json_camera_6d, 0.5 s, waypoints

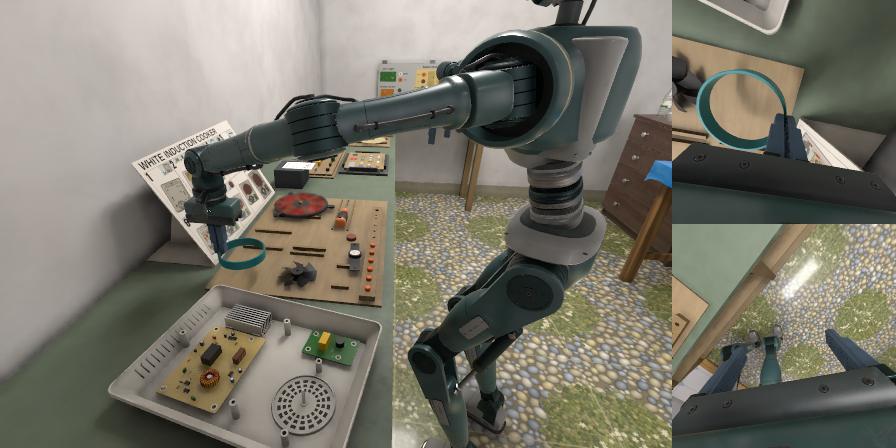R 362 -303 1184, 1 88 47, 66 -36 66, 110. L -270 55 796, 0 88 47, -99 -7 14, 3. Base. Camera 1275, -1 -88 -47
{"right": {"position": [0.362, -0.303, 1.184], "rotation": [-0.754, -0.304, 0.582, 0.656, -0.357, 0.665], "gripper": 0.110}, "left": {"position": [-0.270, 0.055, 0.796], "rotation": [-0.161, 0.466, -0.870, -0.987, -0.074, 0.143], "gripper": 0.003}, "base": [0.000, 0.000, 0.000]}

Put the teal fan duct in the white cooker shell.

{"right": {"position": [0.362, -0.303, 1.184], "rotation": [-0.754, -0.304, 0.582, 0.656, -0.357, 0.665], "gripper": 0.110}, "left": {"position": [-0.197, 0.099, 0.659], "rotation": [-0.238, 0.461, -0.855, -0.971, -0.111, 0.211], "gripper": 0.000}, "base": [0.000, 0.000, 0.000]}
